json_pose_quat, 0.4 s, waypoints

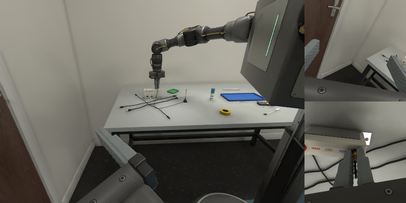R 609 -464 893, 0 -1 -100, -73 -68 1, 7. L 414 483 1110, 86 -50 -7, -48 -85 19, 110. Camera 282 544 1232, 31 -86 -40, -94 -34 -1
{"right": {"position": [0.609, -0.464, 0.893], "rotation": [0.004, 0.916, -0.401, -0.001], "gripper": 0.007}, "left": {"position": [0.414, 0.483, 1.110], "rotation": [0.241, 0.721, -0.121, 0.638], "gripper": 0.110}}

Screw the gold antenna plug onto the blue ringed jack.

{"right": {"position": [0.608, -0.464, 0.893], "rotation": [0.004, 0.655, -0.755, 0.002], "gripper": 0.000}, "left": {"position": [0.413, 0.483, 1.109]}}
